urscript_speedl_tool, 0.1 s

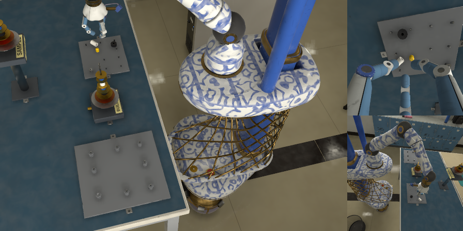R -267 1132 1203, -1 100 1, -40 0 -92, 26, tips 0 -22 147, 18 11 147, -18 11 146. Base. Camera 2028, 3 82 58, 100 -3 0

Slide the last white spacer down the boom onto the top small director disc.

speedl(in_tool([-0.014, 0.002, 0.015, 0.01, 0.01, 0.68]), a=5)
rq_move(198)
set_thumb([0.000, 0.000, 0.000])
set_index([0.000, 0.000, 0.000])
set_middle([0.000, 0.000, 0.000])
set_base([0.000, 0.000, 0.00])
